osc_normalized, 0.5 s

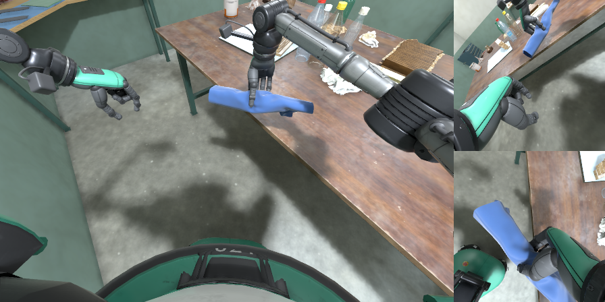R 552 -48 153, -57 1 -82, 82 -2 -57, 28, tips 20 18 125, 19 63 127, 4 58 127, -13 55 122, -28 52 109. L 445 304 193, -1 0 -100, -70 72 0, 20, tips 15 -22 124, 16 -72 125, 6 -43 74, -10 -41 66, -21 -39 60. Base. Head 4 52. Camera 111 5 526, 55 4 -84, 6 -100 -1

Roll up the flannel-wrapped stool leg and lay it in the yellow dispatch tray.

[0.000, 0.000, 0.000, 0.000, 0.000, 0.000, 0.73, 0.000, 0.000, 0.000, 0.000, 0.000, 0.000, 0.000, 0.000, 0.000, 0.000, 0.000, 0.000, 0.000, 0.000, 0.000, 0.000, 0.000, 0.000, 0.000, 0.000, 0.000, 0.58, 0.000, 0.000, 0.000, 0.000, 0.000, 0.000, 0.000, 0.000, 0.000, 0.000, 0.000, 0.000, 0.000, 0.000, 0.000, 0.049, 0.012, 0.006, 0.000, 0.000]
